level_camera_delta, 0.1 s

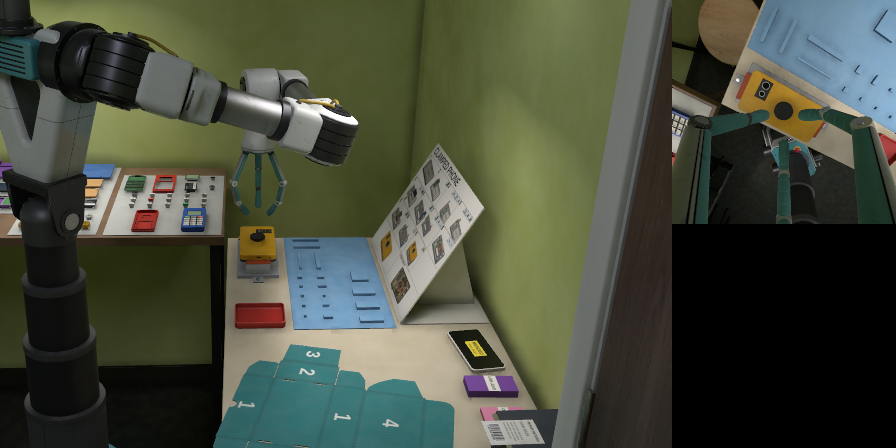R -150 743 1809, 0 100 0, 8 0 -100, 46, tips 0 -29 199, 25 14 199, -25 15 199. Base. Camera 1677, 2 39 92, 100 -4 0

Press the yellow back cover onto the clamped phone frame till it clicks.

R499482500500500500501t500500500i500500500m500500500 B500500500
